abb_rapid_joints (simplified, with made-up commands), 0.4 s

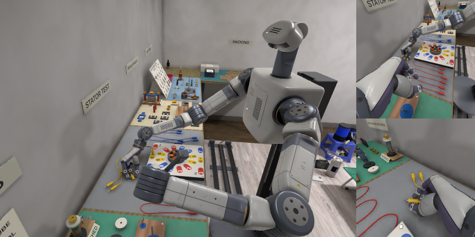R joints 48 6 -40 47 69 -46 2, 685 31 14, -19 59 -79, 95 31 0, 5, tips 16 32 124, 16 60 126, 6 43 74, -10 40 66, -21 39 59. L joints 58 53 -43 76 112 -93 -30, 527 294 227, -43 -25 -87, -50 86 0, 8, tips 15 -30 125, 15 -63 125, 6 -43 74, -10 -40 66, -22 -39 60. Torso joints 718. Base. Camera 550 777 744, -9 -87 -48, -100 9 3
T_ROB_R: MoveAbsJ [47.6,5.5,-40.1,46.6,68.6,-45.8,2.4], v10, fine, tool0;
T_ROB_R: g_MoveTo 4.9;
T_ROB_R: Set_thumb [15.7,32.1,124.1];
T_ROB_R: Set_index [15.9,60.4,125.5];
T_ROB_R: Set_middle [6.2,43.4,74.0];
T_ROB_R: Set_ring [-9.6,39.8,65.6];
T_ROB_R: Set_little [-21.2,38.9,59.3];
T_ROB_L: MoveAbsJ [58.2,53.2,-43.3,76.2,112.2,-93.2,-29.8], v10, fine, tool0;
T_ROB_L: g_MoveTo 7.9;
T_ROB_L: Set_thumb [14.7,-30.3,124.7];
T_ROB_L: Set_index [15.2,-62.9,125.4];
T_ROB_L: Set_middle [6.5,-43.5,74.1];
T_ROB_L: Set_ring [-9.8,-40.2,66.1];
T_ROB_L: Set_little [-21.6,-39.2,59.7];
Set_torso [718.3];
Set_base [0.0,0.0,0.0];

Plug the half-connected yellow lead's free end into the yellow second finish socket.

T_ROB_R: MoveAbsJ [47.2,5.6,-40.1,46.8,68.5,-45.6,2.3], v10, fine, tool0;
T_ROB_R: g_MoveTo 1.3;
T_ROB_R: Set_thumb [15.1,32.7,124.0];
T_ROB_R: Set_index [16.1,57.2,124.9];
T_ROB_R: Set_middle [6.1,43.5,74.2];
T_ROB_R: Set_ring [-9.7,39.6,65.0];
T_ROB_R: Set_little [-20.7,38.8,58.5];
T_ROB_L: MoveAbsJ [58.3,53.1,-43.3,76.0,112.2,-93.3,-29.8], v10, fine, tool0;
T_ROB_L: g_MoveTo 8.3;
T_ROB_L: Set_thumb [15.4,-30.2,124.9];
T_ROB_L: Set_index [15.2,-63.9,125.7];
T_ROB_L: Set_middle [6.4,-43.5,74.5];
T_ROB_L: Set_ring [-9.9,-40.7,65.7];
T_ROB_L: Set_little [-20.9,-39.2,59.5];
Set_base [-0.1,-0.1,0.0];
